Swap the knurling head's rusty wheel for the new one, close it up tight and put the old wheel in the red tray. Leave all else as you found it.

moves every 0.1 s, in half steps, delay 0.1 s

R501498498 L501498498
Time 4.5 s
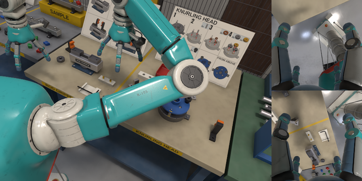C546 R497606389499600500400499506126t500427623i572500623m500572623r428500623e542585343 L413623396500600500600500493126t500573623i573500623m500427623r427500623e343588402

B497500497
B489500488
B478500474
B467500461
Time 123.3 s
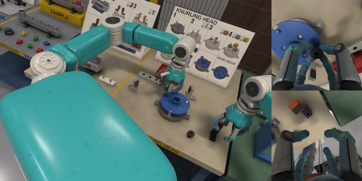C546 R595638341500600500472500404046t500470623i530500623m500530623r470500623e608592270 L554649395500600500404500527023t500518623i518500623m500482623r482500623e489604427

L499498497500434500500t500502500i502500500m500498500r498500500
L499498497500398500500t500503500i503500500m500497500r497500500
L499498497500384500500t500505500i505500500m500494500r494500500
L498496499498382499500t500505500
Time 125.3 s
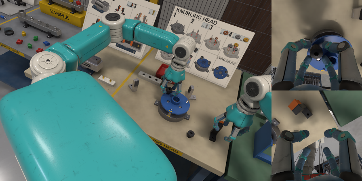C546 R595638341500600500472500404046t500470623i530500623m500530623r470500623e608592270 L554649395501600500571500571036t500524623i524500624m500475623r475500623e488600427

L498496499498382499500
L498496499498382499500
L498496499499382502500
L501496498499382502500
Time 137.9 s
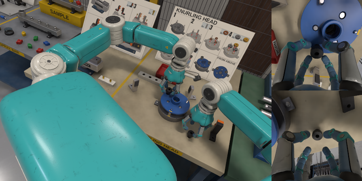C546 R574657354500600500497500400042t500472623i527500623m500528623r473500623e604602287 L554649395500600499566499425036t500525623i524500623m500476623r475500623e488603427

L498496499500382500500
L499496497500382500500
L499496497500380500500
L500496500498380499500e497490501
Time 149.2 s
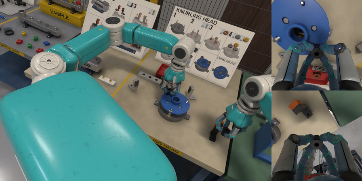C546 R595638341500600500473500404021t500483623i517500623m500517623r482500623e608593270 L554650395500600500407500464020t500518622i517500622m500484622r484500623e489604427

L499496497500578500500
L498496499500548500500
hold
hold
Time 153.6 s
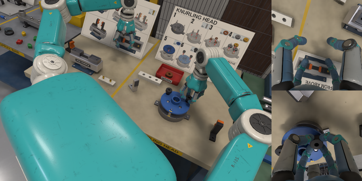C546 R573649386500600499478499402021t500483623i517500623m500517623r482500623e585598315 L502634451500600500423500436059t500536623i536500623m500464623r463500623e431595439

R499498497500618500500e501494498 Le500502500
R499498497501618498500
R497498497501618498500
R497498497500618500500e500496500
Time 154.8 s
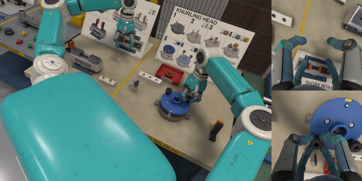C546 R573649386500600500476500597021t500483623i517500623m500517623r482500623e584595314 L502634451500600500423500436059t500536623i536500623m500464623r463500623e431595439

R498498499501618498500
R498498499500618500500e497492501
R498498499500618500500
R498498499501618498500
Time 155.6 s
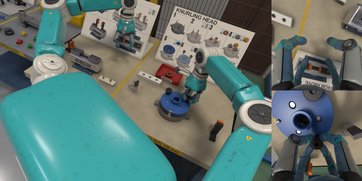C546 R573649386500600500600500503021t500483623i517500623m500517623r482500623e583590314 L502634451500600500423500436059t500536623i536500623m500464623r463500623e431595439

R499498497500618500500
R499498497500618500500
R499498497498610499500e494488499
R499498497498570499500
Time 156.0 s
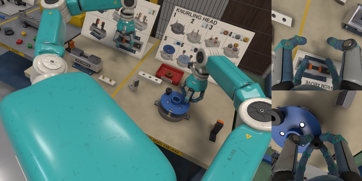C546 R573649386500600500559500419021t500483623i517500623m500517623r482500623e582587314 L502634451500600500423500436059t500536623i536500623m500464623r463500623e431595439

hold
R498498499501504498500
hold
hold
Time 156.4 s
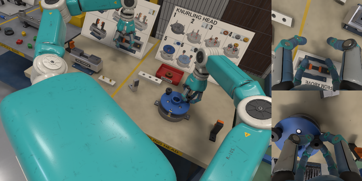C546 R573649386500600500549499413021t500483623i517500623m500517623r482500623e582587314 L502634451500600500423500436059t500536623i536500623m500464623r463500623e431595439

R497498497500498500500t500512494i481499490m499482491r518499491
R497498497500490500500t500504498i493500497m500493497r507500497
R496498498499450502500t500499500i501500500m500501500r499500500
R496498498499408502500t500498500i502500500m500502500r498500500
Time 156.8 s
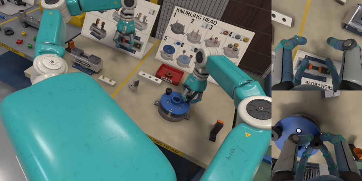C546 R573649386500600500563500422023t500482623i518500623m500518623r482500623e582588314 L502634451500600500423500436059t500536623i536500623m500464623r463500623e431595439

R498498499500388500500t500497500i502500500m500503500r497500500e504512500
R498498499500382500500t500496500i503500500m500504500r496500500
R499496497500382500500t500495500i505500500m500505500r495500500
R499496497499382502500e504508495
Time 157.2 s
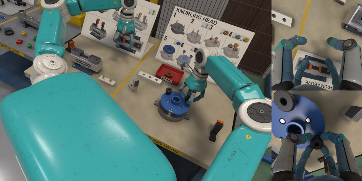C546 R573649386500600499600500497031t500478623i522500623m500522623r478500623e583591314 L502634451500600500423500436059t500536623i536500623m500464623r463500623e431595439

R500496500499382502500
R500494500502382501500m500501500
R498496499502382501500e504508500
R499498497500382500500
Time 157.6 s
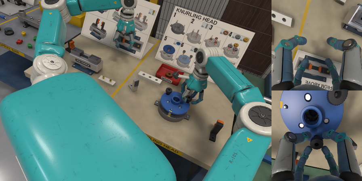C546 R573649386500600500556500583036t500476623i525500624m500525623r475500623e584593314 L502633451500600500423500436059t500536623i536500623m500464623r463500623e431595439

R498498499500382500500
R498498499499382502500
R500496500500382500500e500504500
R498494499500382500500
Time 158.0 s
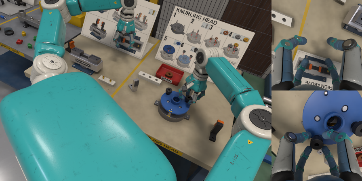C546 R573649386500600500481500598036t500476623i525500624m500525623r475500623e585595314 L502634451500600500423500436059t500536623i536500623m500464623r463500623e431595439

R498494499500382500500
R499498497500382500500
R499498497500382500500e502506501
R498496499500382500500
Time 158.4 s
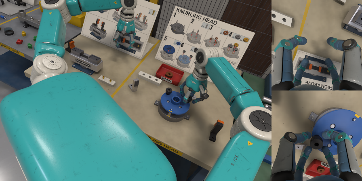C546 R573649386500600500412500547036t500476623i525500624m500525623r475500623e585597314 L502634451500600500423500436059t500536623i536500623m500464623r463500623e431595439

R498494499500382500500
R499498497500382500500e500502500 Le500502500
R500498500500382500500
R498494499500382500500
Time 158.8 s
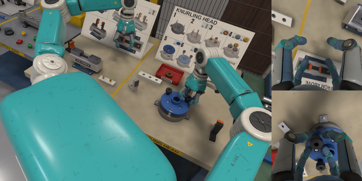C546 R573649386500600500413500451036t500476623i525500624m500525623r475500623e585598314 L502634451500600500423500436059t500536623i536500623m500464623r463500623e431595439

R498494499499382502500
R499498497499382502500e500504500
R499498497500382500500
R498496499502390501500
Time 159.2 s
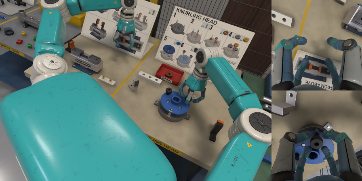C546 R573649386500600499473499404036t500476623i525500624m500525623r475500623e585599314 L502634451500600500423500436059t500536623i536500623m500464623r463500623e431594439

R498498499500430500500
hold
R498496499500496500500
hold
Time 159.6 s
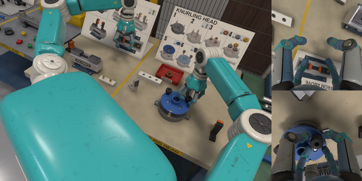C546 R573649386500600499503499400036t500476623i525500624m500525623r475500623e585599315 L502634451500600500423500436059t500536623i536500623m500464623r463500623e431594439

hold
R498496499500502500500t500504500i495500500m500495500r504500500
Rt500505500i494500500r505500500
R499498497500502500500t500505500i494500500m500494500
R499498497500510500500t500505500i494500500m500494500r505500500
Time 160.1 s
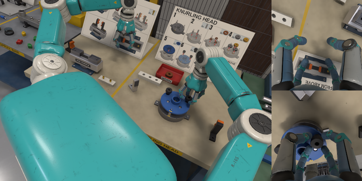C546 R573648386500600499503499400029t500479623i521500624m500521623r479500623e585599315 L502634451500600500423500436059t500536623i536500623m500464623r463500623e431594439

R500498500500550500500t500505500i494500500m500494500r505500500e501494498
R498498499501592498500t500500499i499500499m500494500r505500500
R499498497501612498500t500504498i493500497m500494497r505500498
R499498497500616500500t500510495i483500492m500484492r513500493e500494500 Le500502500
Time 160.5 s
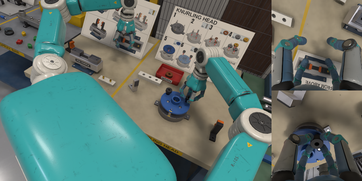C546 R573648386500600500457500410024t500481624i519500624m500518625r482500624e585599314 L502634451500600500423500436059t500536623i536500623m500464623r463500623e431595439

R500498500500618500500t500517492i476500487m500478487r521500488
R500496500501618498500t500514493i479500489m500481489r518500490
R498496499501618498500t500513494i481500490m500482490r516500491e499490497
R498496499500618500500t500512494
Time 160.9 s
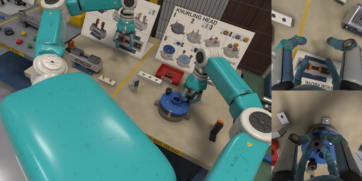C546 R573649386500600500401500487021t500482623i517500623m500517623r483500623e585597314 L502634451500600500423500436059t500536623i536500623m500464623r463500623e431595439

R498496499500618500500r516500492
R498496499500618500500
R499496497500618500500e499488497
R499496497501620498500
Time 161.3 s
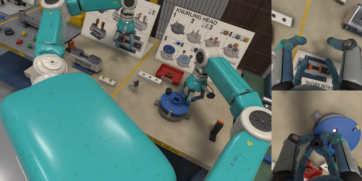C546 R573649386500600500420500561021t500482623i517500623m500517623r482500623e585596314 L502634451500600500423500436059t500536623i536500623m500464623r463500623e431595439

R498496499499620497500
R499496497500618500500t500514493i479500489m500480489r519500490
R499496497500618500500t500512494i482500490m500482490r516500491
R499496497500618500500e497488501
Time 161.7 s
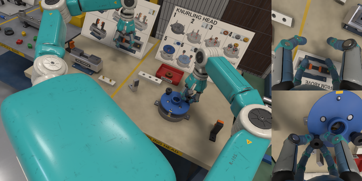C546 R573649386500600500498500600021t500482623i517500623m500517623r482500623e584595314 L502634451500600500423500436059t500536623i536500623m500464623r463500623e431595439

R499496497501618498500t500514493i479500489m500480489r519500490
R499496497501618498500t500516492i477500487m500478487r521500489
R498496499500618500500t500514493i479500489m500480489r518500490e497490501
R496496498500618500500t500515492i477500487m500478487r521500489
